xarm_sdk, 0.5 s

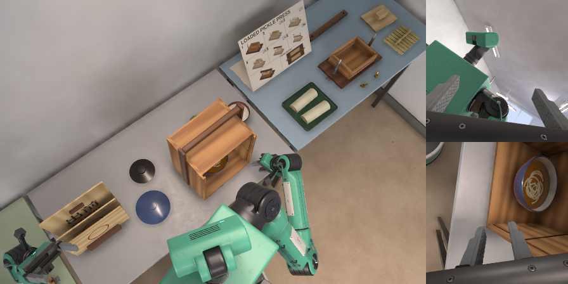R 190 -490 171, 53 13 -84, 83 15 54, 34. L 419 255 592, -74 -39 55, -12 88 46, 110. Base. Camera 0 91 1765, 24 -32 -92, -79 -62 1
right.set_servo_cartesian([190.1, -490.0, 170.9, 147.1, -1.6, 101.3])
right.set_gripper_position(263)
left.set_servo_cartesian([418.9, 255.0, 592.2, 40.1, -43.8, -22.5])
left.set_gripper_position(850)
base.move(0.0, 0.0, 0.0)

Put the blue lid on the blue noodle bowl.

right.set_servo_cartesian([190.1, -489.7, 171.2, 147.1, -1.6, 101.4])
left.set_servo_cartesian([418.9, 255.1, 592.4, 40.1, -43.8, -22.5])
base.move(-71.3, -118.0, 1.8)
